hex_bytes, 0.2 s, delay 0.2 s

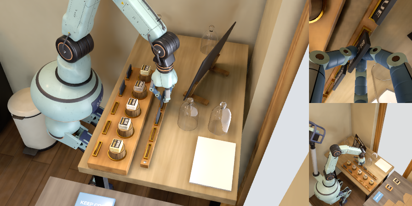R 40 947 937, 0 100 1, 97 0 -24, 3, tips 0 -13 146, 7 5 144, -6 5 145. Base. Camera 1013, 0 72 69, 100 0 0

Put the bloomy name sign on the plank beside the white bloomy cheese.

7B473B6C27F97F2800FFF800800800800800800800800800800800800
